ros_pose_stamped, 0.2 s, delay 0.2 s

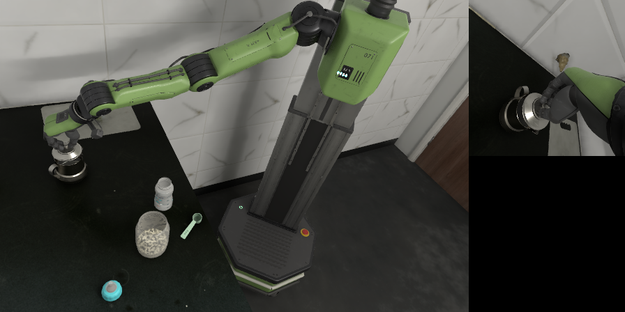R 510 -688 128, -23 -14 -96, 51 -86 0, 10, tips 15 35 124, 24 58 125, 7 61 125, -10 42 56. Camera 1062 -133 854, -72 -10 -69, -31 93 19
pose: {position: {x: 0.5096, y: -0.6884, z: 0.1278}, orientation: {x: 0.955, y: 0.263, z: -0.129, w: 0.036}}
gripper: {position: 0.0102}
thumb: {thumb_x: 0.0155, thumb_y: 0.0346, thumb_z: 0.1239}
index: {index_x: 0.0237, index_y: 0.0583, index_z: 0.1249}
middle: {middle_x: 0.0066, middle_y: 0.0613, middle_z: 0.1251}
ring: {ring_x: -0.0102, ring_y: 0.0424, ring_z: 0.0563}

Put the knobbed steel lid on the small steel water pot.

pose: {position: {x: 0.5116, y: -0.6873, z: 0.1272}, orientation: {x: 0.955, y: 0.267, z: -0.127, w: 0.037}}
gripper: {position: 0.0000}
thumb: {thumb_x: 0.0150, thumb_y: 0.0406, thumb_z: 0.1226}
index: {index_x: 0.0229, index_y: 0.0566, index_z: 0.1238}
middle: {middle_x: 0.0064, middle_y: 0.0565, middle_z: 0.1231}
ring: {ring_x: -0.0102, ring_y: 0.0424, ring_z: 0.0562}
